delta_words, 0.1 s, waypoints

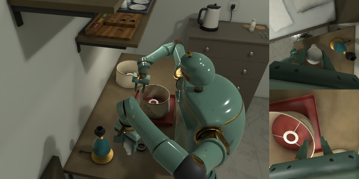R 46 942 1187, -9 100 2, -98 -9 18, 38. L -12 758 584, 0 100 0, -76 0 65, 43. Base. Camera 1083, 1 62 78, 100 -1 0

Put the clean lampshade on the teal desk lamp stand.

R left 7 up 22 away 17 ccw 8 tipright 1 L right 0 close 7 B500500500
